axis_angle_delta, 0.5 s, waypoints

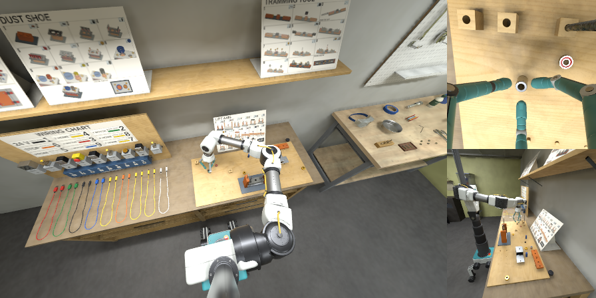R 541 -9 64, -6 9 -99, -44 -90 -5, 31, tips 0 -22 199, 19 11 200, -19 11 200. Base. Camera 52 -21 1084, 53 -11 -84, -21 -98 0

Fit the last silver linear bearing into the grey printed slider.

position: -0.2 0.2 -2.2; rotation: 0.46 -0.82 0.34 0.1; gripper: 3.2; thumb: 0.0 0.0 0.0; index: 0.0 0.0 0.0; middle: 0.0 0.0 0.0
base: 0.0 0.0 0.0
